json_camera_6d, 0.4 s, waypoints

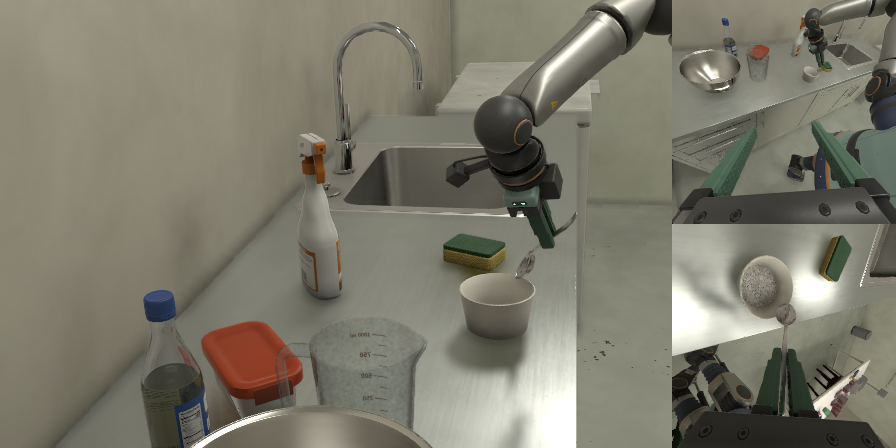R 290 15 1104, 41 58 71, 26 -82 51, 8. L 456 35 530, -42 36 83, 64 -53 56, 80. Camera 1499, -7 -93 -36
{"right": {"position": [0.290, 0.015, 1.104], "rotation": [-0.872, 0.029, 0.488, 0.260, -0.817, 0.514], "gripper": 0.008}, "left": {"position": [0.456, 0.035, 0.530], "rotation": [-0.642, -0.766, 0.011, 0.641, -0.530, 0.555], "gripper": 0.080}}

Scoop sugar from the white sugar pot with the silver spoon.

{"right": {"position": [0.284, 0.029, 1.110], "rotation": [-0.873, 0.026, 0.488, 0.262, -0.818, 0.512], "gripper": 0.000}, "left": {"position": [0.456, 0.035, 0.530], "rotation": [-0.642, -0.766, 0.011, 0.641, -0.529, 0.555], "gripper": 0.080}}
